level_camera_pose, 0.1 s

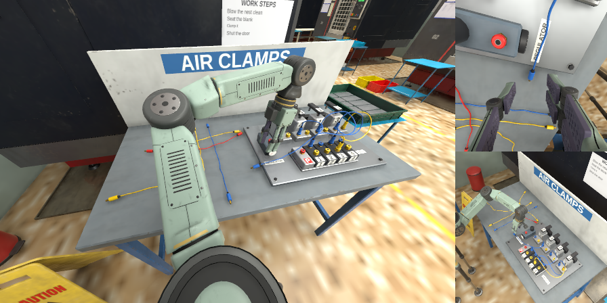R 149 371 431, -18 98 -13, 43 -4 -90, 45. Base. Head -4 44. Camera 491, 0 69 72, 100 0 0
R537593358482598487543496410045 B500500500 E500500

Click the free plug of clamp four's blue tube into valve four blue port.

R536598357475594477538488408045
